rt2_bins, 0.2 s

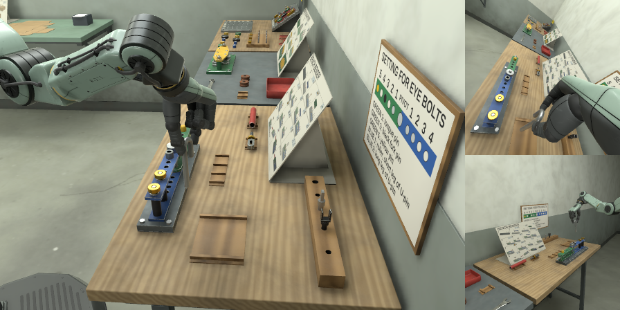R 530 -477 250, -2 0 -100, 81 59 -2, 17, tips 20 31 149, 20 80 150, 8 54 76, -13 51 68. Base. Camera 301 -1146 626, 38 77 -50, 89 -45 -1

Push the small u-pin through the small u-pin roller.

0 128 128 128 128 128 128 250 128 128 128 128 128 128 128 128 128 128 128 128 102 127 147
